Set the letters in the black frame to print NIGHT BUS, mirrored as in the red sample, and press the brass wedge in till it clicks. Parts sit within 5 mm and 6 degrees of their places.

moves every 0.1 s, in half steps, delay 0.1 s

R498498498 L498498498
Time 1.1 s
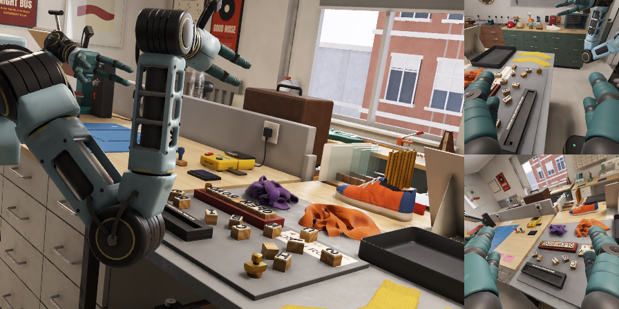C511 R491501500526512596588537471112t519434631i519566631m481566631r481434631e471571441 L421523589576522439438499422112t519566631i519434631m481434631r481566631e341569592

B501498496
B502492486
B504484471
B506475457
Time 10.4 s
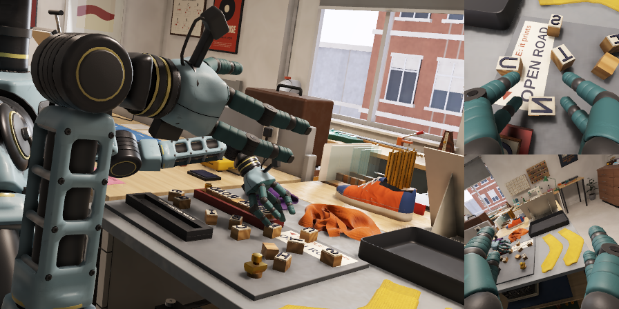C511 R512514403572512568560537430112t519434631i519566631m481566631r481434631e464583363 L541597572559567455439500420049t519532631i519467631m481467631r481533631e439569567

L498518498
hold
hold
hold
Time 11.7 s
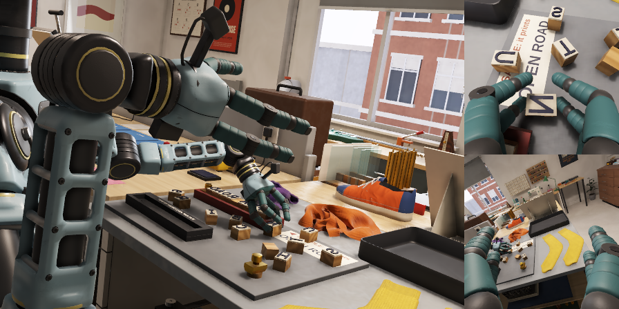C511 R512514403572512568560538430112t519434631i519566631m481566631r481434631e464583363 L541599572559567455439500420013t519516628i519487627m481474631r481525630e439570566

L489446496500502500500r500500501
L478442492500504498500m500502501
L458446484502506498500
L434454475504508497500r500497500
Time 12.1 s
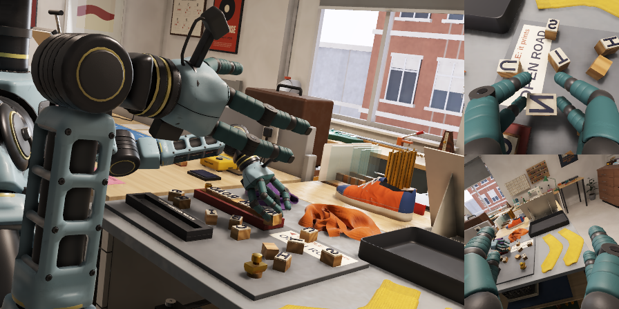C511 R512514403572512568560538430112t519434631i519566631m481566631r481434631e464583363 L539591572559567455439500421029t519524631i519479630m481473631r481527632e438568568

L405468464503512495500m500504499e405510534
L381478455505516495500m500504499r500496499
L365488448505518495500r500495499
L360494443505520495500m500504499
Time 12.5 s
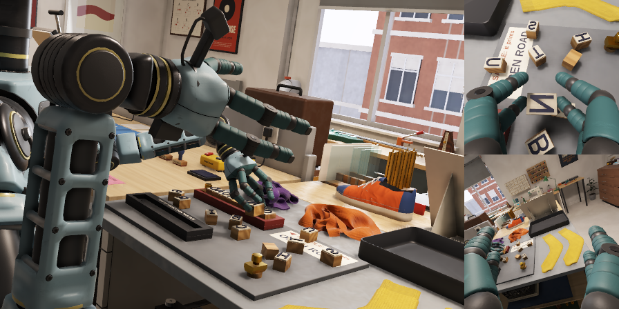C511 R512514403572512568560538430112t519434631i519566631m481566631r481434631e464583363 L525586567558567454435505424032t519525631i519476631m481474632r481527632e424570573

L357498439505522495500m500505499r500494499
L361502440505522495500
L373504448505520495500
L394506458505516495500m500506498r500493498
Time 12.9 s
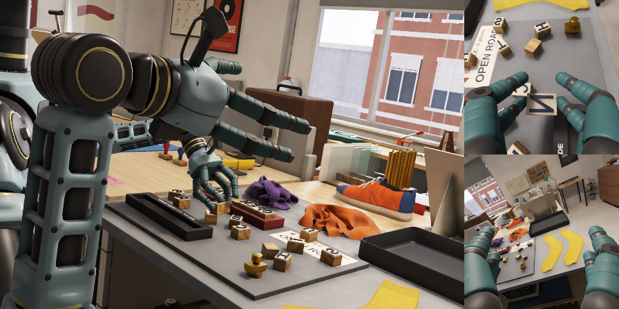C511 R512514403572512568560537430112t519434631i519566631m481566631r481434631e464583363 L502586558556566450428510432032t519525631i519476631m481474632r481527632e401570575

L421510471504512497500
L445512481
L469512490r500493498
L485510495m500507498
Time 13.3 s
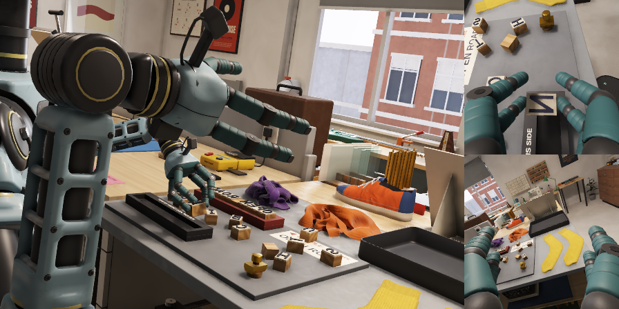C511 R512514403572512568560538430112t519434631i519566631m481566631r481434631e464583363 L490587553554566448424513436032t519525631i519476631m481474631r481526631e389573570

L493506497r500492498
Lm500508498
Lm500508499
L498500498
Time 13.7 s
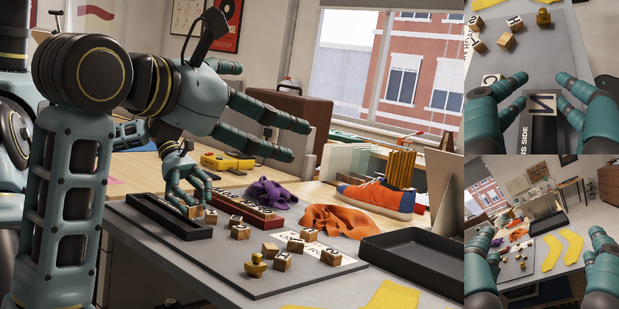C511 R512514403572512568560538430112t519434631i519566631m481566631r481434631e464583363 L489589553554566448424512437032t519525631i519476631m481474631r481526631e387574569

Lm500509499r500491498
hold
L500504498
L501510494504498501500m500510498
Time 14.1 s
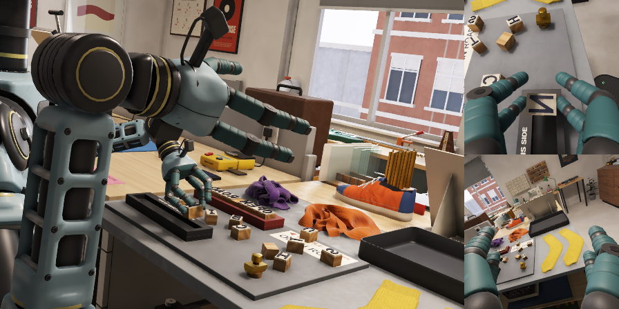C511 R512514403572512568560537430112t519434631i519566631m481566631r481434631e464583363 L489589553554566448424512437032t519525631i519476631m481474632r481526631e387574569

L501518494505498503500
L501522494r500490498
L499522496m500510497
L500522498m500511497
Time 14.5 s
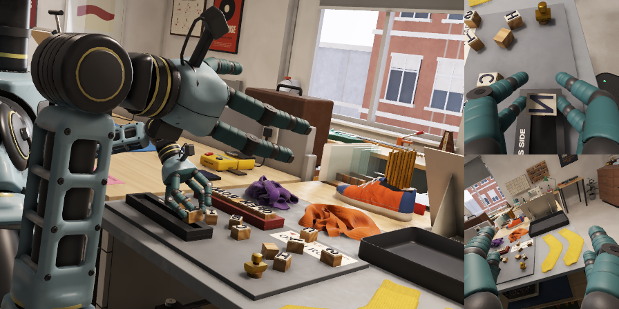C511 R512514403572512568560538430112t519434631i519566631m481566631r481434631e464583363 L489592552553568450424512436032t519525631i519476631m481474632r481526631e387574569

L498516498
L495512497r500489498
L495508497m500511497
L495510497
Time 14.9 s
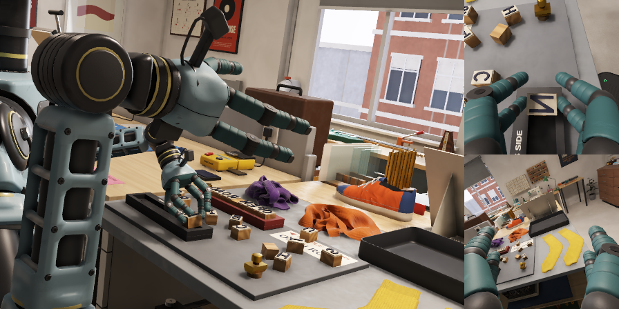C511 R512514403572512568560537430112t519434631i519566631m481566631r481434631e464583363 L489595552553568450424512436032t519525631i519476631m481475631r481526631e387575568

L500512500496500503500r500488497
L504516501492500510500
L508514500489500515500m500512497r500488497
L510512500489498515500
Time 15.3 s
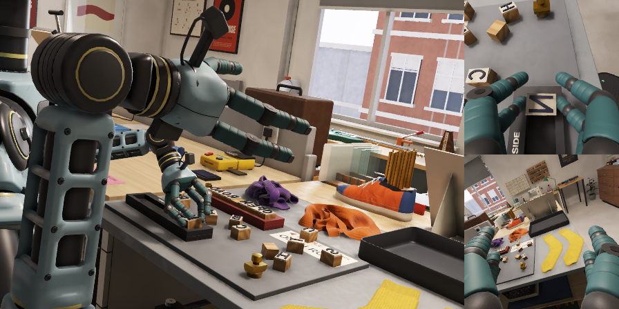C511 R512514403572512568560537430112t519434631i519566631m481566631r481434631e464583363 L490597552551568448424508436032t519525631i519476631m481474631r481525631e387575568

L508510498492498512500m500513496
L505508497495500507500
Lm500514496
hold
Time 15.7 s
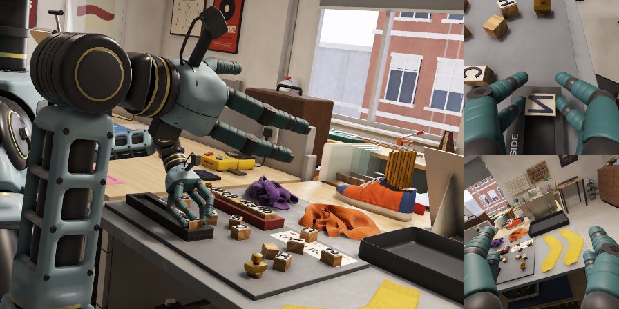C511 R511514403572512568560537430112t519434631i519566631m481566631r481434631e464583363 L491597552547569445423500436032t519525631i519476631m481473631r481524631e391574570

Lm500515496
L500506498
Lt500506500i500493500m500509497r500495498
Lt500509500i500490500m500505498r500500499
Lm500503498r500502499
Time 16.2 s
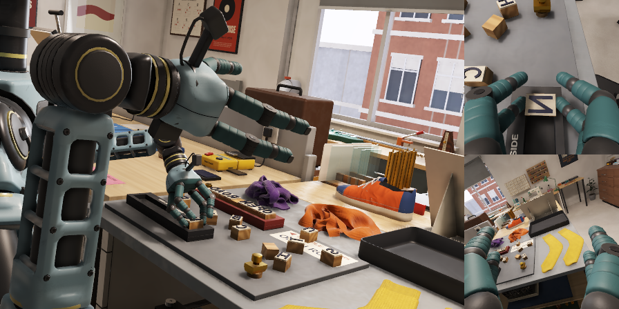C511 R512514403572512568560538430112t519434631i519566631m481566631r481434631e464583363 L491597551547569445423500436037t519527631i519474631m481473631r481525631e391573570

Lt500505500m500502499r500503500
Lm500500499r500504500
Lm500499500r500506501
Lm500498500r500507501
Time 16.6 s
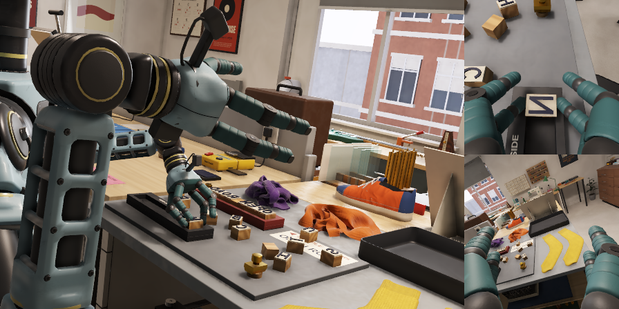C511 R512514403572512568560538430112t519434631i519566631m481566631r481434631e464583363 L491597551547569445423500436051t519534631i519467631m481473630r481527629e391574570

Lm500497501r500508502
Lm500496501r500509502
L498498498m500495501r500510502
L500492498m500494501r500511502
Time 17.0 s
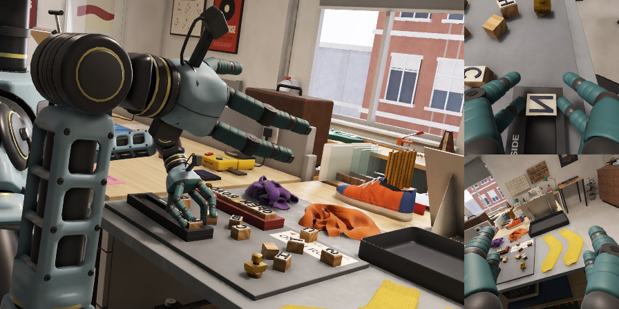C511 R512514403572512568560538430112t519434631i519566631m481566631r481434631e464583363 L491597551547569445423500436051t519534631i519466631m481471630r481529630e391574570

L500482498m500494501r500510502
L500468498r500502500
L498458500500496500500m500499500r500497499
L499456506500492500500r500496499
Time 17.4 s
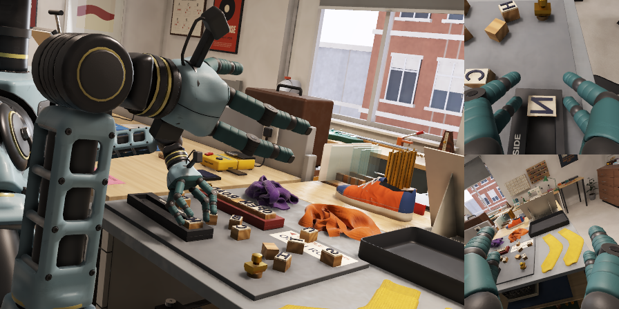C511 R512514403572512568560538430112t519434631i519566631m481566631r481434631e464583363 L491594551547569445423500436051t519534631i519466631m481465631r481538632e391573571

L503460516500486500500
L505466524500478500500
L509476535500468500500
L511484543500460500500
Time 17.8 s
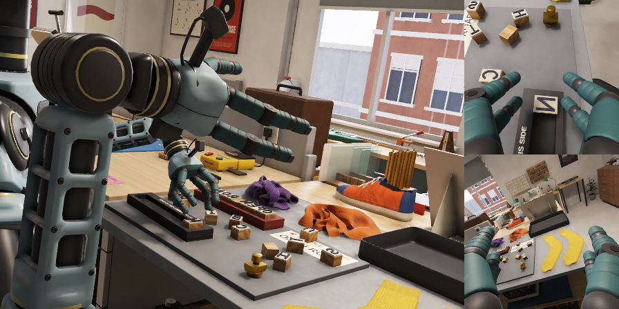C511 R512514403572512568560537430112t519434631i519566631m481566631r481434631e464583363 L492588554551569449429500429051t519534631i519466631m481466631r481535631e391572572

L514490548500454500500
L514494550500452500500
L514498550500452500500
L515498552500450500500
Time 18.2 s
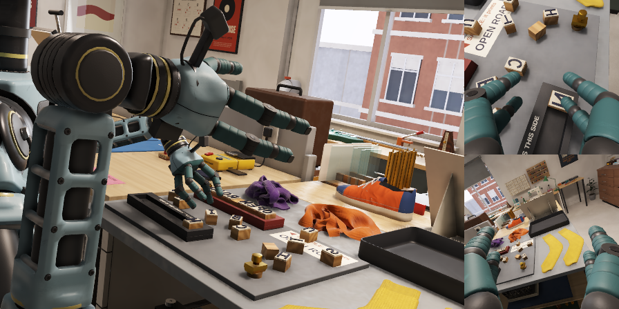C511 R512514403572512568560537430112t519434631i519566631m481566631r481434631e464583363 L494587561561569461446500416051t519534631i519466631m481466631r481534631e389572571

L515500552500450500500
L514500550502450500500
L514500550502452500500
L513504553502452500500
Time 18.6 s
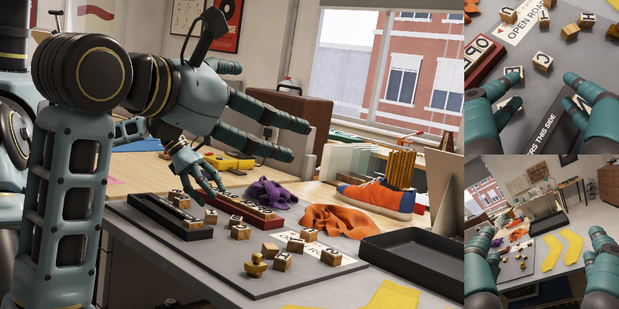C511 R512514403572512568560538430112t519434631i519566631m481566631r481434631e464583363 L497587570569570479471499404051t519534631i519466631m481466631r481534631e388573570

L513510553500452500500
L512516551500452500500
L511524545500456500500
L509528537500464500500e506502499
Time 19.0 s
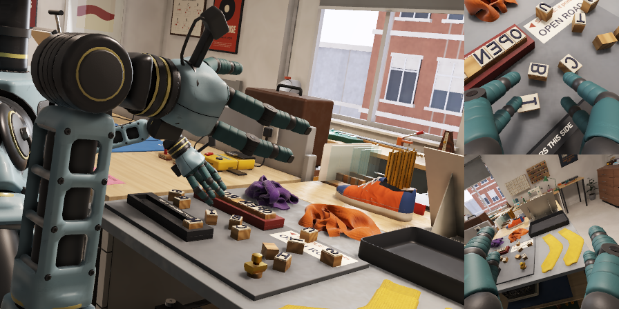C511 R512514403572512568560537430112t519434631i519566631m481566631r481434631e464583363 L500589580571570500500499400051t519534631i519466631m481466631r481534631e389574569

L508528527502474500500
L504524518502482500500
hold
L499508504500494500500
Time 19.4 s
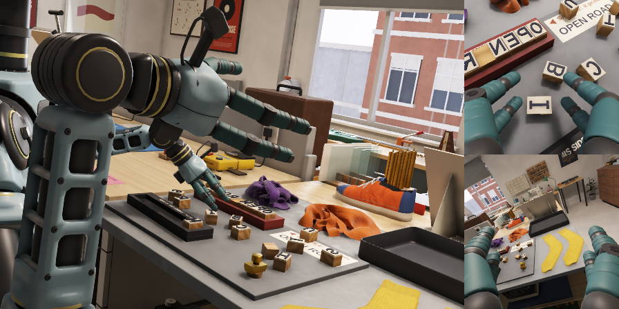C511 R512514403572512568560537430112t519434631i519566631m481566631r481434631e464583363 L501593585571570511515500401051t519534631i519466631m481466631r481534631e389574569

hold
hold
hold
L496504501t500499500i500501500m500501500r500499500
L496512501500500502500t500494499i500508499m500508499r500492499
